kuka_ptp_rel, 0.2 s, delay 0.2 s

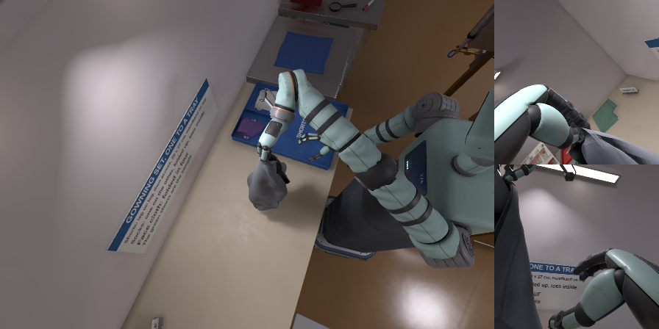R joints 25 3 -40 135 -10 -99 102, 427 -27 404, 77 40 -50, 64 -49 59, 64, tips 13 1 105, 18 77 105, 3 77 105. L joints 130 10 -125 25 162 -153 157, 547 118 602, 7 34 -94, -20 -92 -34, 0, tips 4 -32 103, 17 -37 103, 4 -46 106. Torso joints 399. Base. Camera 466 385 1213, 18 -35 -92, -96 -25 -10

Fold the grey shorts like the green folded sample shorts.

R: PTP_REL {A1 2.73, A2 -2.36, A3 -2.67, A4 -3.98, A5 -2.15, A6 -5.48, A7 5.67}
R: GRIP(68.6)
R: SET_thumb({thumb_x -0.1, thumb_y -1.6, thumb_z 0.0})
R: SET_index({index_x 0.0, index_y 1.0, index_z 0.0})
R: SET_middle({middle_x 0.0, middle_y 1.6, middle_z 0.0})
L: PTP_REL {A1 -0.16, A2 -0.21, A3 0.01, A4 -0.50, A5 -0.06, A6 -0.11, A7 -0.18}
